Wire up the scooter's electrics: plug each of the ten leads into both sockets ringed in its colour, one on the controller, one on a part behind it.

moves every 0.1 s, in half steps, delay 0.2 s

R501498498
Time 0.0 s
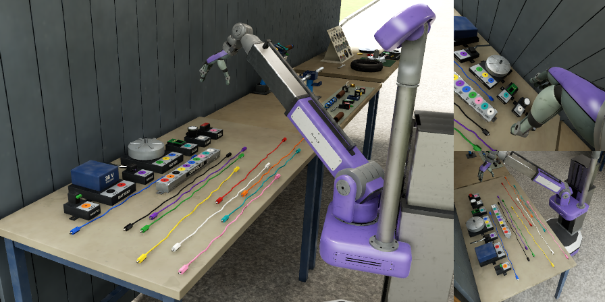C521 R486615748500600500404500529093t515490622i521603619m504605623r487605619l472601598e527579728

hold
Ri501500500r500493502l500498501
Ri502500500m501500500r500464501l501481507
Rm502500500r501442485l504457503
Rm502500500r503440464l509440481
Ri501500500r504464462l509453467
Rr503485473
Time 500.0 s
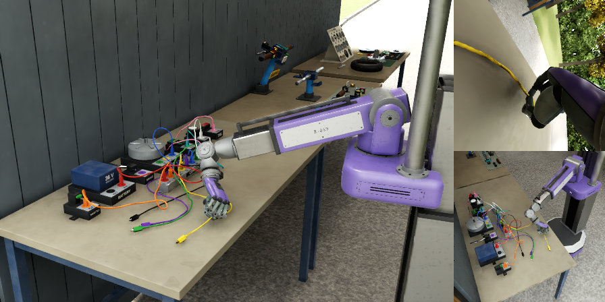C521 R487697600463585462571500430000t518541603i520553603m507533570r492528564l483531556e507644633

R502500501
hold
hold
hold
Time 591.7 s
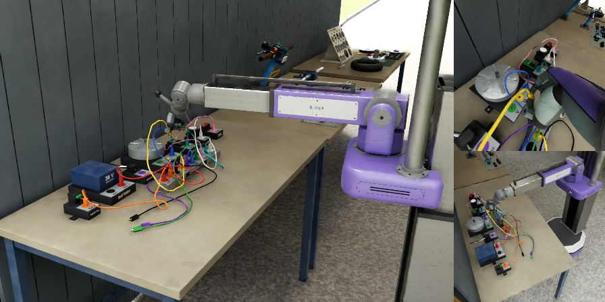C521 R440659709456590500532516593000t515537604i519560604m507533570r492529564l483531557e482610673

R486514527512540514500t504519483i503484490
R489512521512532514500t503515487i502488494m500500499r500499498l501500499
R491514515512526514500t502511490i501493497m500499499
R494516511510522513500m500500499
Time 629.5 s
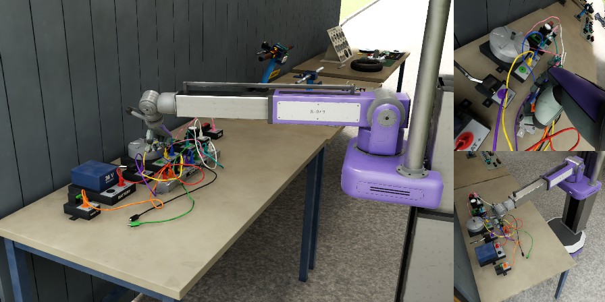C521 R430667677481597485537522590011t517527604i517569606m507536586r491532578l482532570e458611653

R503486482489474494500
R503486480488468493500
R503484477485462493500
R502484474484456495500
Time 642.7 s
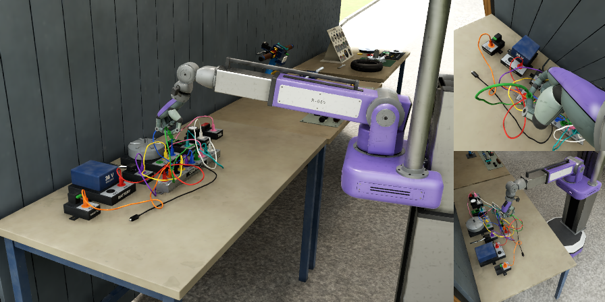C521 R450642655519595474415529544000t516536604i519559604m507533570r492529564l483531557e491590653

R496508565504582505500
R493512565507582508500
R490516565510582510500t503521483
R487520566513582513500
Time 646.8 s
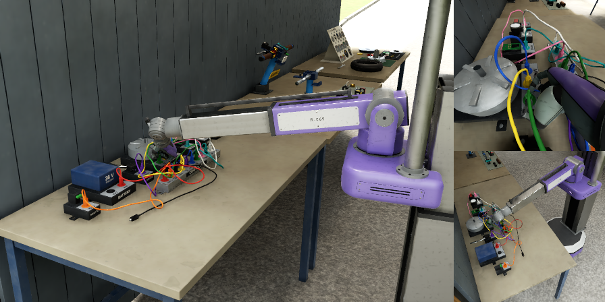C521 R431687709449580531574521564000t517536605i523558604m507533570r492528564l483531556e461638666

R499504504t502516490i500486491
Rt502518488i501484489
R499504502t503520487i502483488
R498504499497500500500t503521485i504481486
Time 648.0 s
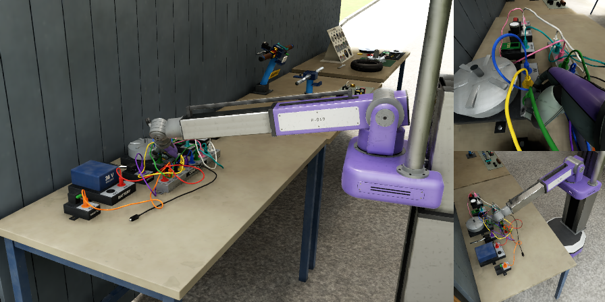C521 R431688709449580531574522564000t519536604i519558603m507533570r492528564l483531556e461639667

hold
hold
hold
R497512500
R500502500
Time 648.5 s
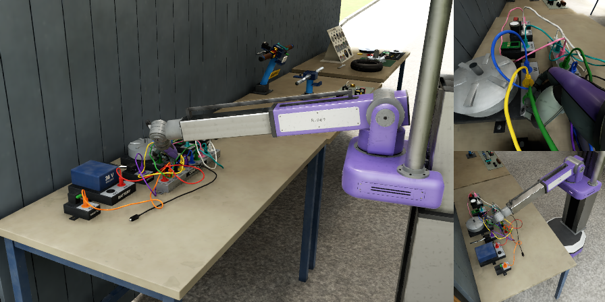C521 R431689709449580532573521565000t519536604i519558602m507533570r492528564l483531556e461640667

R500494500
R502488501502500501500
R502488501502500501500
hold
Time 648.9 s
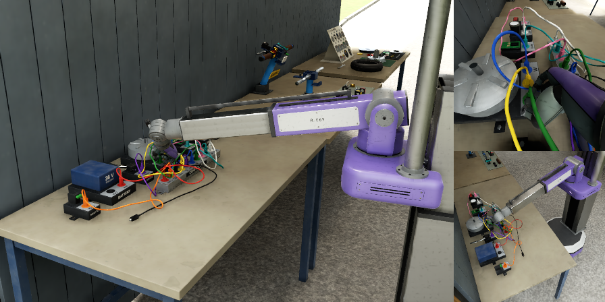C521 R431688709450581531574521564000t518537604i519559603m507533570r492528564l483531556e461639666

hold
hold
R503500500t502515490i503485490l500500501
R503506500t501500500i500500499l501500500
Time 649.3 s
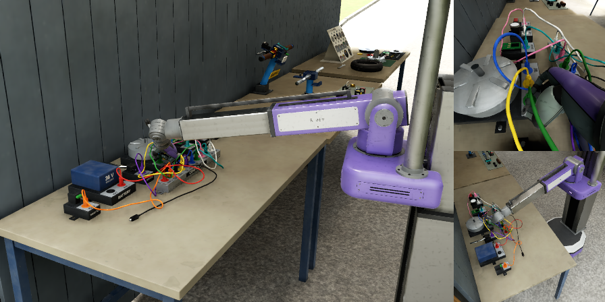C521 R431688710450580532574521564000t517537605i519559604m507533570r492528564l483531556e461639666

R502506501i500501500l501500500
R502504501t499499500l501500500
R504498498i499501500
R508490493498500499500t499499499
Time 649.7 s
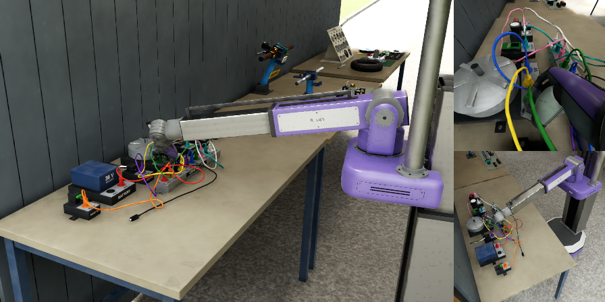C521 R431688709449580532573521565000t518535605i519561604m507533570r492528564l483531556e461639666

R513476487494500495500t500495501i499505501m500500501r500500501l500500501
R517464481486496489500t500491500i499509501m500502505r500500503l500500505
R521456479479494481500t501492499i499507501m500501510r500501509l501499507
R521454479473492476500t500496499i499503501m499502509r500501507l500501507
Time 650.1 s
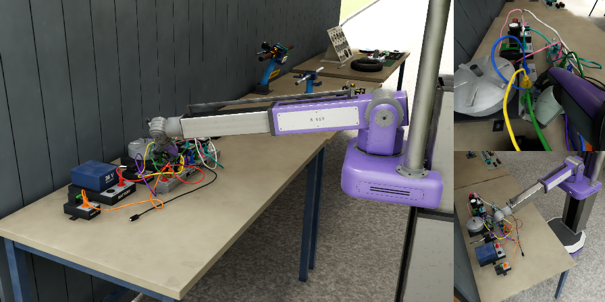C521 R432686707451582529574521564002t517532605i518564604m507533570r492528564l482531556e462637666

R521456479468492473500t500500499m499502508l500501505
R517460481468492476500i500499500m500501503r500501503l500501503
R518464483479494484500m500501503r500501503l500501502
R515470487m500501503r500501503l500501502
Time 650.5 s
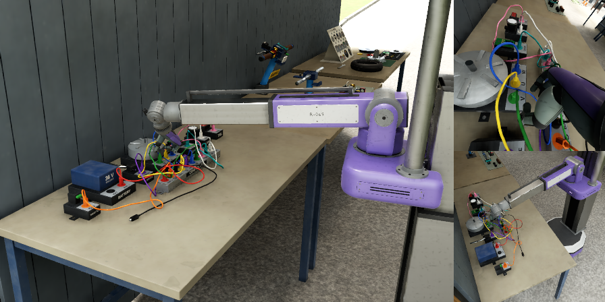C521 R437677702466593510574520564011t517526604i517570606m506535581r492529572l482531564e461625668

R510480490r499501504l500501506
Rm500501503l500501505
hold
Rm500500502
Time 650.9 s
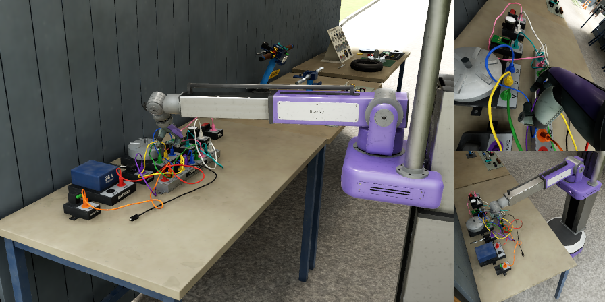C521 R439672699470595504574521564011t517527604i517569605m506536584r491531577l482532569e461618669

R504496501t500501500i500498500
R504490501t501505500i501495500
R502482501
R501466498t500504500i500495499
R503450492i500497499
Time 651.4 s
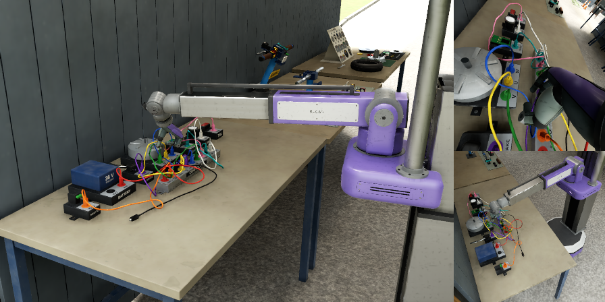C521 R440672699470595504574521564008t517528604i518567605m507536587r491531578l482532570e461617669

R505440474502498497500
R505440451502496494500t500499500
R508452420505496491500t501502498i501495498m500500499r500500498l501500500
R509464396507494490500t500499500i500499500m500501500r500500499l500500501
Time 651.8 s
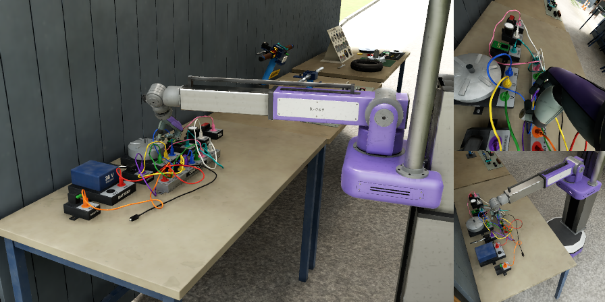C521 R440663697471596504573520565002t517532604i518562605m507536587r491531578l482532570e461610667

R511476377509492489500t500501500i500499500
R512484376507492488500i500502501m500500501
R513496371507490488500
R513504371507490488500
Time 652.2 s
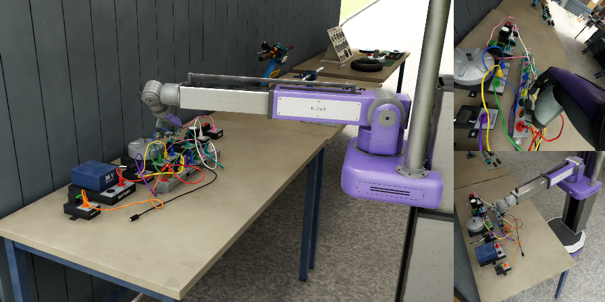C521 R442655677477597508572512569001t518532604i519560604m507537586r491531578l482532570e461604647

R513512371507492488500
R512518376507492488500
R512522386506492489500
R509520406505494491500
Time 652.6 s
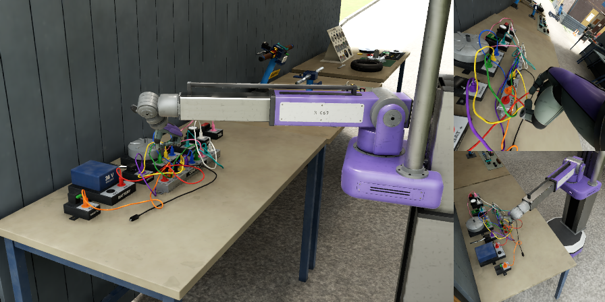C521 R445656650485598512567501574000t518533604i519561604m507536587r491531578l481532570e462607621

R507516432502496494500
R506510459501498496500
R505504484
hold
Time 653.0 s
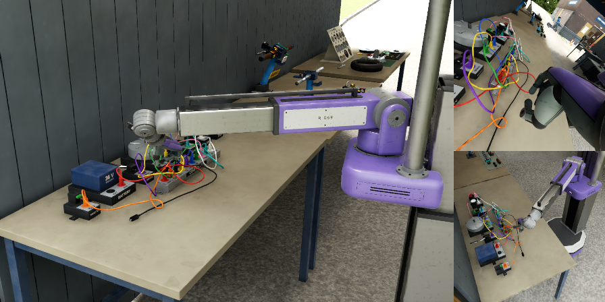C521 R447660630490598516564494577000t518533604i519562604m507536587r491531578l481532570e463612601

hold
hold
B503503500
B511512500
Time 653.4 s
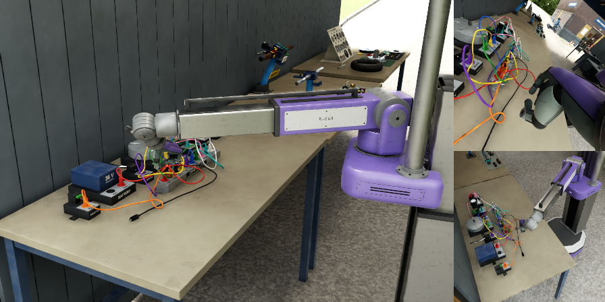C521 R448661628491598516563493577000t518533604i519562604m507536587r491531578l481532570e463613599

B521524499
B530533499
B534537499
B532535500
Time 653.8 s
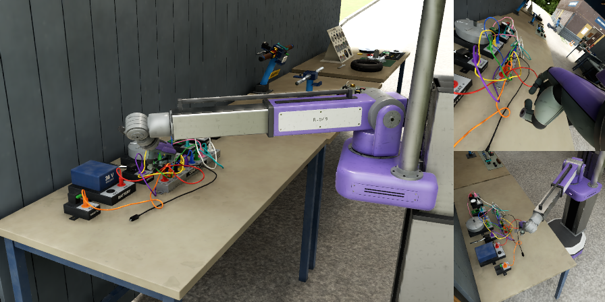C521 R441661624491598516564493577000t518533604i519562604m507536587r491531578l481532570e457613596

B524528500
B513515500
R508494503
hold
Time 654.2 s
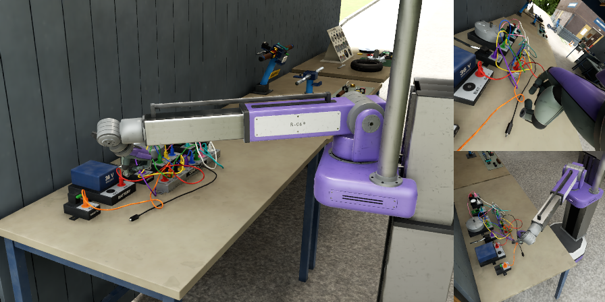C521 R424661614492598516564493577000t518533604i519562604m507536587r491531578l481532570e440613586

hold
hold
hold
hold
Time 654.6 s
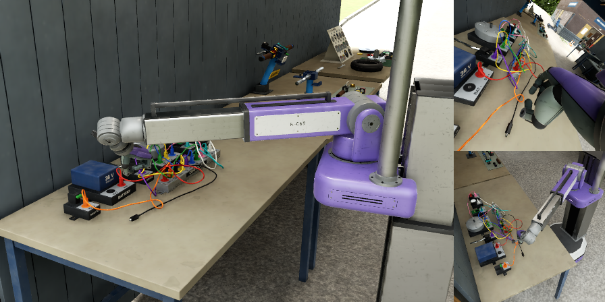C521 R425661614491598516564493577000t518533604i519562604m507536587r491531578l481532570e440613586

hold
R502512501
R500530500500498500500
R498554499
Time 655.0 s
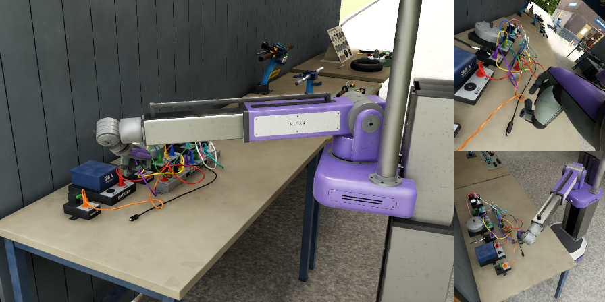C521 R424661614491598516564493577000t518533604i519562604m507536587r491531578l481532570e439613586

R497572498
R497584498
R497588498
R496586499
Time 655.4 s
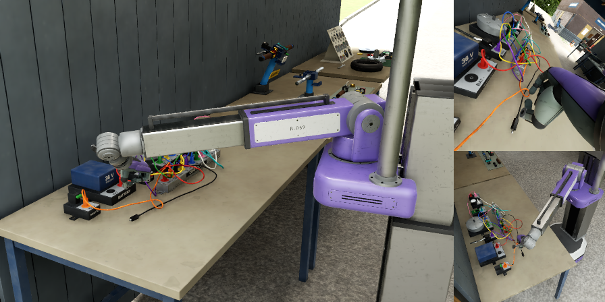C521 R424674614491598516563493577000t518533604i519562604m507536587r491531578l481532570e438622585

R497582500
R499570502
R502558501
R502540501
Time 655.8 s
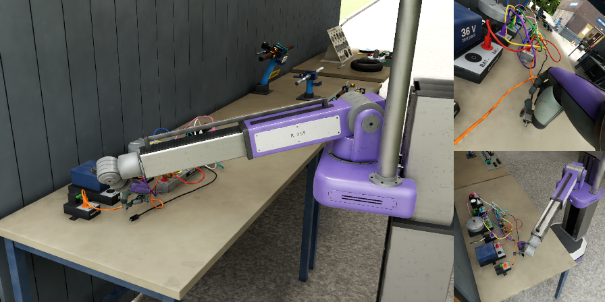C521 R423693613491598516563493577000t518533604i519562604m507536587r491531578l481532570e437639585

R504526498
R512512494
R522506491
R534504486
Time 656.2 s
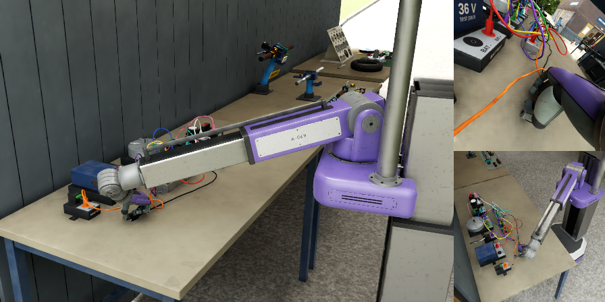C521 R423700613491598516563493577000t518534603i519562604m507536587r491531578l481532570e437647585

R542502482t498499502
R554502479
R563502478t497498503
R569502480
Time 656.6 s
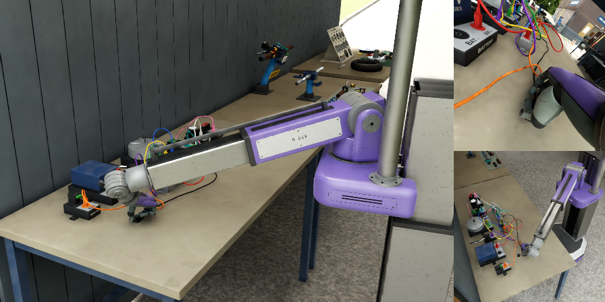C521 R429701610491598516563493577000t519535602i519562604m507536587r491531578l481532570e442647582

R572502485t497497503
R578504494t497497503
R582504502t497497503
R587504509
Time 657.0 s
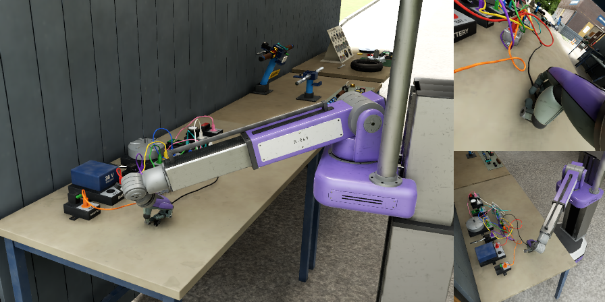C521 R443700606490598516563493577000t518535603i519562604m507536587r491531578l481532570e455647579

R589504515t498497503
R591504522
R589504525t498497503
R586506526t498498503
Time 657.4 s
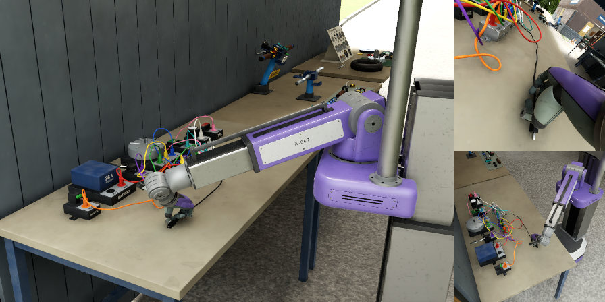C521 R460700608490598516563494577000t517534603i519562604m507536587r491531578l481532570e472646581

R580506524t498498503
R571506522501500498500
R559506518
R545506514
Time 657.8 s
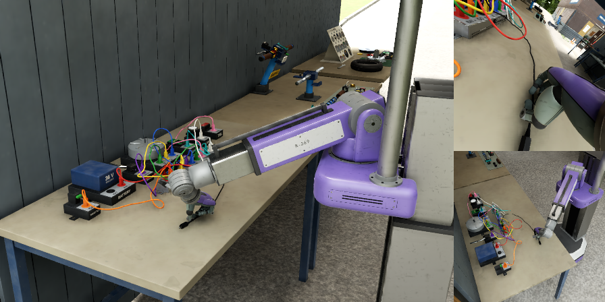C521 R477700613490598516563494577001t517533604i519562604m507536587r491531578l481532570e489645586

R534504511t498499503
R518496509
R504484508
R494466505
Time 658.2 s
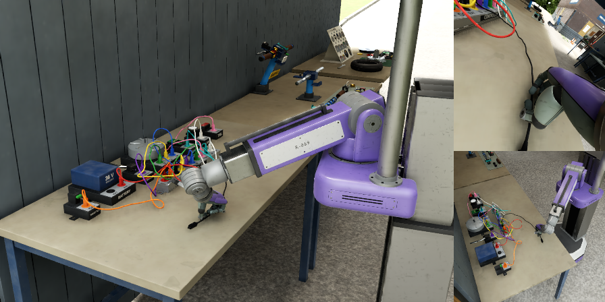C521 R485700616490598516563494578001t517533605i519562604m507536587r491531578l481532570e498644588

R492452501t501501499
R492446497t502502497
R494450495
R497466498
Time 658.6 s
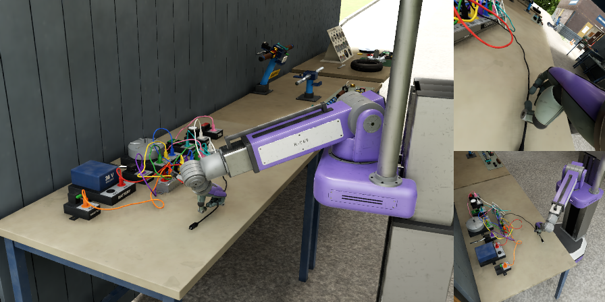C521 R484693616491598516563493577002t516532606i519562604m507536587r491531578l481532570e497640589

hold
hold
hold
hold
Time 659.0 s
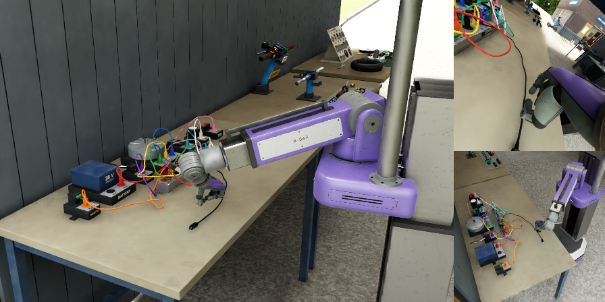C521 R483687615491598516563493577000t517534604i519562604m507536587r491531578l481532570e497634588

hold
R500500503
hold
R500500503
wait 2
R500498500494506501500t500496500i499504500
R498498496488512503500t500493500i499507501
R495496491478522506500i499506501
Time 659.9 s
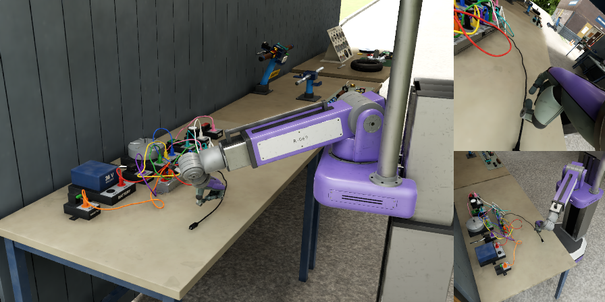C521 R483688615491598516563493577000t517534604i519562604m507536587r491531578l481532570e496634588

R494496485468532506500
R492494481455540506500
R490494477445546506500
R488492473442550503500
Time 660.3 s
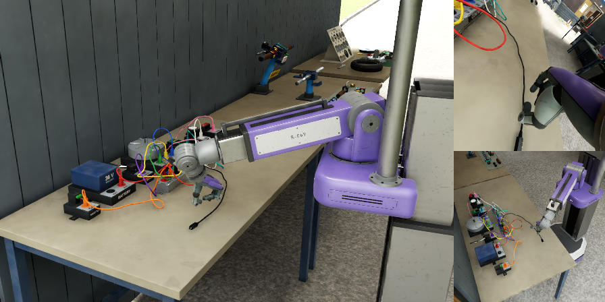C521 R481687612489599500576508564010t517527604i518568605m507536587r491531578l481532570e493630593

R486492472440552499500
R488492473438552495500
R487492475436552494500
R487492475435550490500
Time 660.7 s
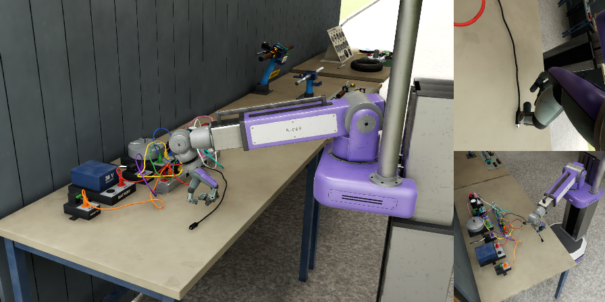C521 R478686605482592465593527525010t517527604i518568605m507536587r491531578l481532570e488626609

R488494473435546486500
R488494476437540484500
R490494477441536485500
R492496481448530485500
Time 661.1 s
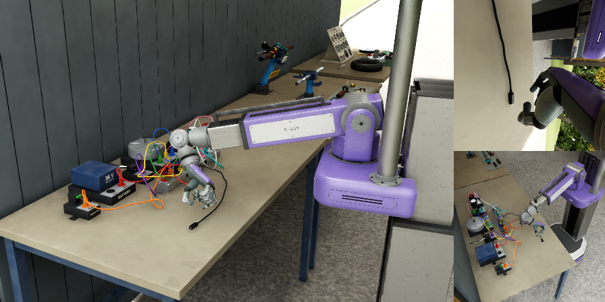C521 R475684598472572436596519480010t517527604i518568605m507536587r491531578l481532570e486632627

R494498485459524488500
R497504490470518492500
R499510494484510495500
R501510498
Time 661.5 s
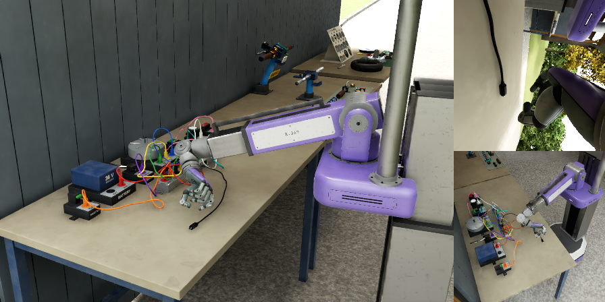C521 R473682593464551422591498458010t517527604i518568605m507536587r491531578l481532570e487645636

R500508500
R502504501499500502500
hold
hold
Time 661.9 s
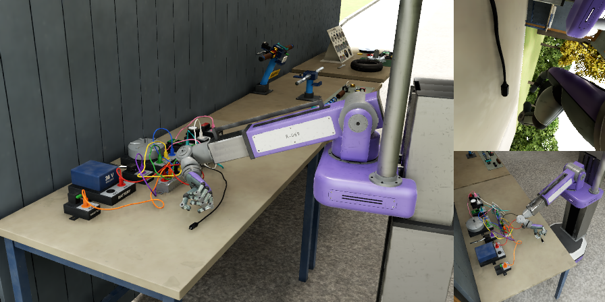C521 R472684593463548420589495455010t517527604i518568605m507536587r491531578l481532570e488649637

hold
R503506500504500498500t500503500i500497499
R503518500505500496500t500505499i500495498m500500499r500500499l501500499
R503528500508500496500t500501500i500499500m499500500r501500500l501500500
R503536500508500496500t500501500i500498500r500500499
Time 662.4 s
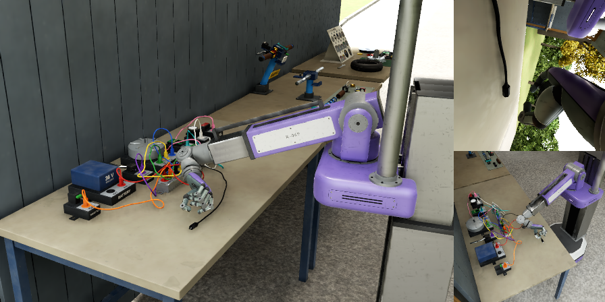C521 R473686593463549421589495455008t517528604i518567605m507536587r491531578l481532570e488650637

R503538500509500495500t501507498i502492497m500499497r500499497l501500498
R502538501509500495500t500499500i500499500m501500500r499500500l500501501
R500534503508500496500t500498501i499503501m500501501r500500501
R502528501507500498500
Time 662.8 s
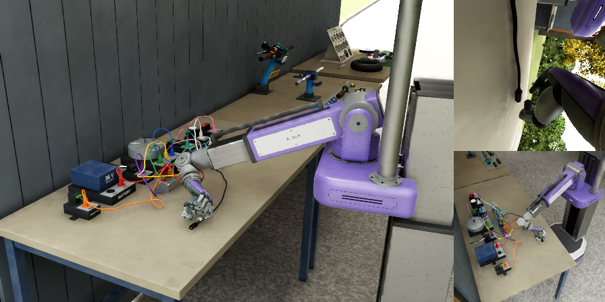C521 R473693593465555424589495455000t518533603i519561603m506535585r491531577l482532569e488654636

R502520501505500496500
R502512501
Rr500500499
hold
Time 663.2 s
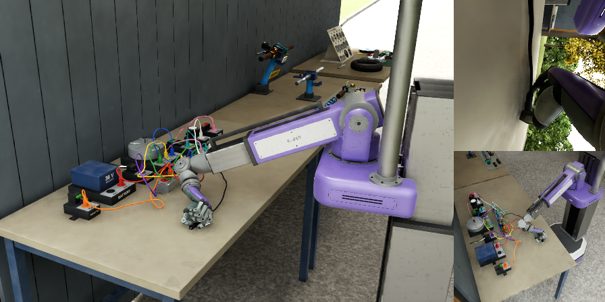C521 R473699593466559426589494454006t516530603i518565605m506537587r491531579l482533570e487658635

Rt503499501
hold
Rt503501501i500498500
Rt503504501i501495500
R501506498t502504501
Rt502504500i501495499
Rt502503500i501495499
Ri501495499
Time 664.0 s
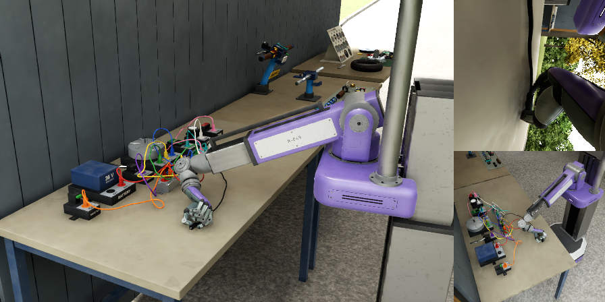C521 R473699593466559427589494454003t515532604i518564605m506537587r491531578l482533570e487658635

Rt502502500
Rt502499500i500498499
R499504502t502501499i501496498m500499498r500499498l501499499
R499494502498500503500t502504497i501493496m500498496r500499496l501499496
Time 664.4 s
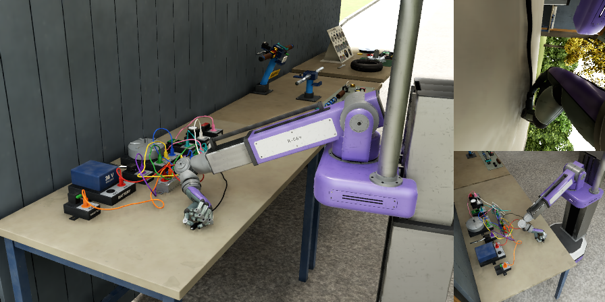C521 R473699593466559427589494454001t516534604i518563605m506537587r491531578l482533570e487658635

R498482503496500505500t502505497i501492496m500498496l502499496
R500470503494500505500t501506498i501494498m500498496r500499496l502499496
R502468501492500504500t500504499i500498500m501498496r500499496l502500496
R502478501t500503499i500499500m501499496r500499496l501499496
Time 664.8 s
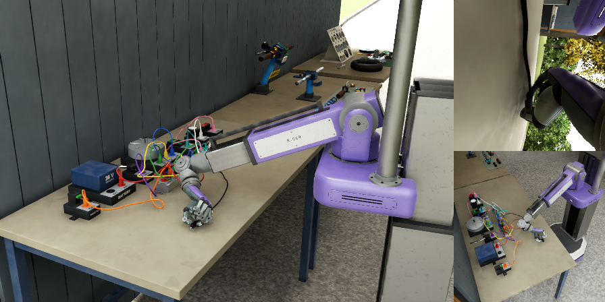C521 R473697593465557426589495455000t517534603i519560603m506535583r492530575l483531566e487657635

Rm500499496r500499496
Rm500499496r500499496l500500498
Rr500500496
Rt501504497i501496498m500500498
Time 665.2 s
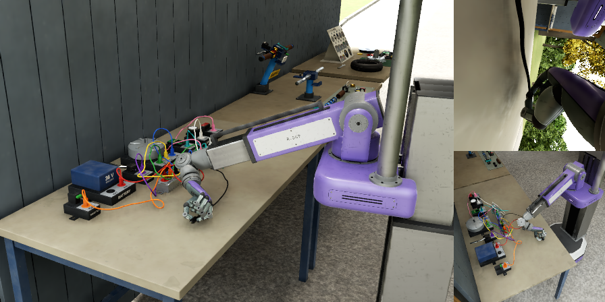C521 R473693593465554424589494455000t517535604i518561604m507533577r492529571l483530562e487654636

R502494501t501507496i501493497r500500497
R504488501t501509495i502491496m500500497r500500496l501500499
R507478500502498501500m500500497l501500498
R510468503506498502500t501511494i502491495m500500497r500500496
R506464505512494504500i501492496m500500497r500500496l500500499
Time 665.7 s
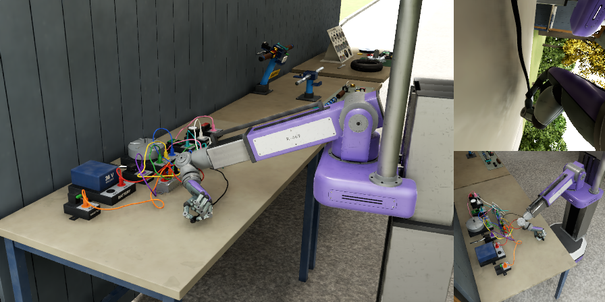C521 R473692593465554424589494455000t517535604i519560604m507533575r492529568l483531560e488654636

R501466506516490505500
R490468510525484510500
R480466513533478513500
R468462516541474516500t501512492i502491495m500500499l501500500
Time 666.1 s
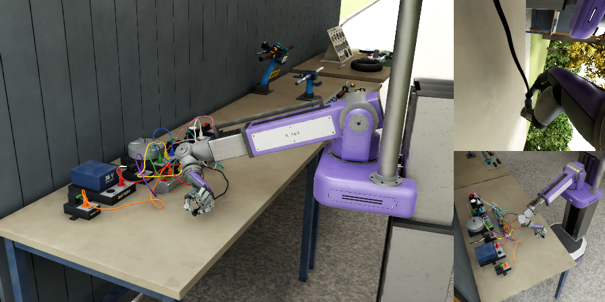C521 R474686594466559427591500458000t517535604i519559604m507533571r492529565l483531557e488645634

R457460520549470518500t501514491i502489494
R447458523554468519500t501516489i502487492
R441460525555466520500t502518488i502485491
R434464530555466520500t502520486i503483489
